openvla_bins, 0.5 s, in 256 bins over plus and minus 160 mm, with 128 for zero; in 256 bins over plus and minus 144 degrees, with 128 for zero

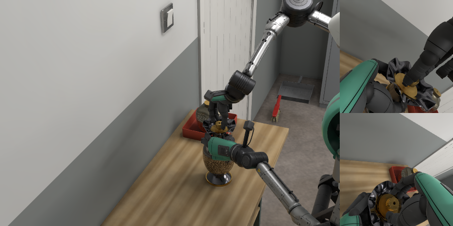R 165 30 1545, 4 85 53, -41 -47 78, 36, tips 15 22 125, 24 72 126, 6 72 125, -10 41 61, -22 40 55. L 166 78 1573, 9 -24 97, 100 1 -9, 39, tips 15 -19 124, 23 -71 125, 7 -74 125, -10 -43 56, -22 -42 51. Base. Camera 1094, -5 -85 -53

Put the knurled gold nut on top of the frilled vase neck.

128 127 128 125 85 101 95 128 128 128 128 127 127 128 128 128 128 128 130 128 128 131 128 128 128 128 128 128 64 128 128 128 128 128 128 128 128 128 128 128 128 128 128 128 128 128 128
